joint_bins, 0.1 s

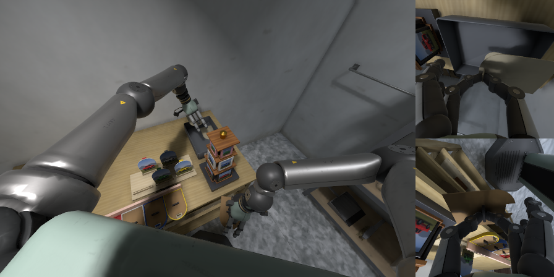R joints 76 31 -109 133 -63 -28 1, 287 -56 91, -1 24 -97, -100 -5 0, 0, tips 0 -11 143, 23 78 145, 0 7 144, -23 78 146. L joints 88 12 -115 25 -68 42 -33, 721 190 171, 1 -36 -93, 81 54 -21, 0, tips 0 5 143, 23 -78 145, 0 -9 145, -23 -87 141. Torso joints 822. Base. Head 11 50. Camera 135 10 744, 63 13 -77, 19 -98 0

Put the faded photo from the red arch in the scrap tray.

128 128 128 128 128 128 128 0 128 128 128 128 128 128 128 128 128 128 128 128 128 128 128 128 128 128 128 0 128 128 128 128 128 128 128 128 128 128 128 128 128 129 125 125 128 128
